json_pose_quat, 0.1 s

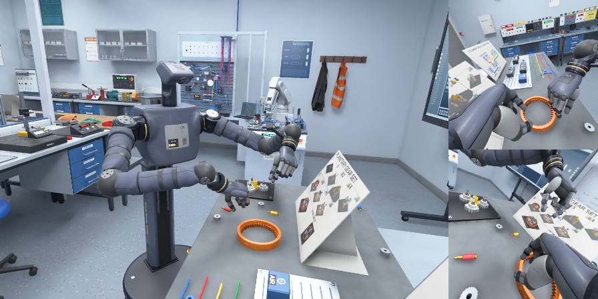R 553 14 80, -5 25 -97, 34 91 22, 12, tips 15 27 125, 15 66 125, 6 43 74, -10 40 66, -21 39 60. L 606 132 186, -15 -46 -88, -82 55 -15, 11, tips 15 -28 124, 15 -66 125, 6 -44 74, -10 -40 66, -21 -39 60. Base. Camera 1205 -602 562, -74 61 -28, 63 78 3
{"right": {"position": [0.553, 0.014, 0.080], "rotation": [0.048, -0.169, -0.977, -0.121], "gripper": 0.012, "thumb": [0.015, 0.027, 0.125], "index": [0.015, 0.066, 0.125], "middle": [0.006, 0.043, 0.074], "ring": [-0.010, 0.040, 0.066], "little": [-0.021, 0.039, 0.060]}, "left": {"position": [0.606, 0.132, 0.186], "rotation": [0.177, 0.441, -0.862, 0.176], "gripper": 0.011, "thumb": [0.015, -0.028, 0.124], "index": [0.015, -0.066, 0.125], "middle": [0.006, -0.044, 0.074], "ring": [-0.010, -0.040, 0.066], "little": [-0.021, -0.039, 0.060]}, "base": [0.000, 0.000, 0.000]}

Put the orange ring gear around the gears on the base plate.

{"right": {"position": [0.588, -0.013, 0.078], "rotation": [-0.008, -0.119, -0.985, -0.127], "thumb": [0.015, 0.028, 0.124], "middle": [0.006, 0.044, 0.074], "ring": [-0.010, 0.041, 0.066]}, "left": {"position": [0.614, 0.126, 0.170], "rotation": [0.141, 0.390, -0.896, 0.158], "gripper": 0.012}}
